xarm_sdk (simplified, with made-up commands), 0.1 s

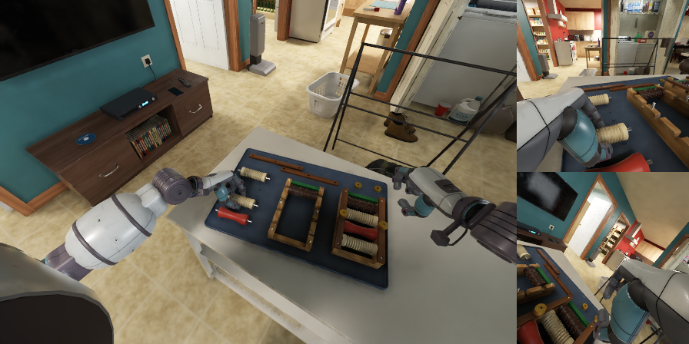R 640 -208 961, 34 17 -92, 83 41 38, 11, tips 24 36 134, 26 81 135, 8 54 93. L 558 250 810, 5 -53 -85, -100 -1 -6, 15, tips 21 -33 153, 23 -83 154, 9 -53 88. Camera 170 28 1472, 61 23 -76, 36 -93 0
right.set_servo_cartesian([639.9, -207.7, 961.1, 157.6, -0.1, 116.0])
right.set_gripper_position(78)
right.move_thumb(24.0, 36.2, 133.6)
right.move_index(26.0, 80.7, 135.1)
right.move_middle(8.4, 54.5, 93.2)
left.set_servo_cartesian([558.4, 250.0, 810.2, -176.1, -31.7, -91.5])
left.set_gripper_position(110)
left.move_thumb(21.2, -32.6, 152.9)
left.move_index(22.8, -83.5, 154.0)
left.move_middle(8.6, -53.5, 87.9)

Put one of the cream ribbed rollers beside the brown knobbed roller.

right.set_servo_cartesian([639.8, -207.6, 961.2, 157.6, -0.1, 116.0])
right.set_gripper_position(79)
right.move_thumb(23.9, 36.5, 132.7)
right.move_index(25.2, 80.6, 135.3)
right.move_middle(8.3, 54.0, 93.1)
left.set_servo_cartesian([558.7, 249.1, 834.7, -176.1, -31.7, -91.5])
left.set_gripper_position(3)
left.move_thumb(22.4, -46.2, 150.1)
left.move_index(24.8, -71.6, 151.1)
left.move_middle(8.6, -53.4, 83.8)
